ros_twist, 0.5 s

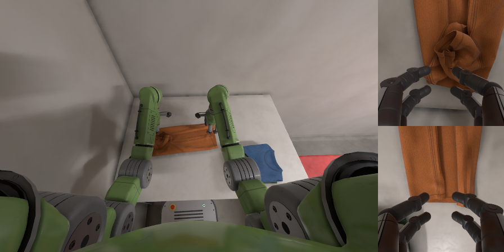R 502 -145 110, 0 0 -100, 100 8 0, 35, tips 19 -25 146, 18 25 146, -18 26 147, -18 -26 147. L 523 171 98, 0 14 -99, -100 -4 0, 32, tips 18 24 147, 18 -24 147, -18 -24 147, -18 24 147. Base. Head -3 58. Camera 103 -4 775, 53 -3 -85, -5 -100 0

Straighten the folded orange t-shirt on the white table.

right_twist: {linear: {x: 0.000, y: 0.000, z: 0.000}, angular: {x: 0.00, y: 0.00, z: 0.00}}
right_gripper: {position: 0.035}
right_thumb: {thumb_x: 0.000, thumb_y: 0.000, thumb_z: 0.000}
right_index: {index_x: 0.000, index_y: 0.000, index_z: 0.000}
right_middle: {middle_x: 0.000, middle_y: 0.000, middle_z: 0.000}
right_ring: {ring_x: 0.000, ring_y: 0.000, ring_z: 0.000}
left_twist: {linear: {x: -0.034, y: -0.007, z: -0.033}, angular: {x: 0.40, y: 0.01, z: -0.08}}
left_gripper: {position: 0.027}
left_thumb: {thumb_x: 0.000, thumb_y: 0.000, thumb_z: 0.000}
left_index: {index_x: 0.000, index_y: -0.002, index_z: 0.001}
left_middle: {middle_x: 0.000, middle_y: -0.001, middle_z: 0.002}
left_ring: {ring_x: 0.000, ring_y: 0.001, ring_z: 0.001}
cmd_vel: {linear: {x: 0.000, y: 0.000}, angular: {z: 0.000}}
head: {pan: 0.00, tilt: 0.00}
